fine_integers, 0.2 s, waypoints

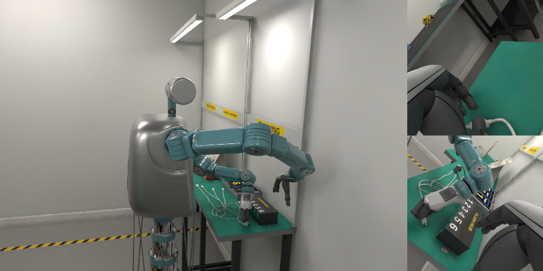R 492 -230 211, 0 12 -99, 1 99 12, 96, tips 15 -12 123, 21 106 124, 4 106 125. L 387 -73 21, 0 0 -100, 35 94 0, 5, tips 18 -33 106, 18 -61 108, 6 -44 74. Base. Camera -129 -1305 706, 23 95 -19, 97 -23 2
49210,-23038,21080,165,31344,1810,9600,1503,-1202,12307,2122,10565,12425,404,10634,12532,38750,-7252,2110,5573,30867,-61,458,1760,-3291,10640,1809,-6135,10787,608,-4363,7433,0,0,0

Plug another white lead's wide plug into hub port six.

49202,-23026,21090,165,31345,1817,9600,1500,-1198,12309,2123,10560,12426,403,10630,12534,38934,-7352,2210,8132,30386,-92,466,1739,-3268,10602,1798,-6067,10817,604,-4378,7460,-7,0,0
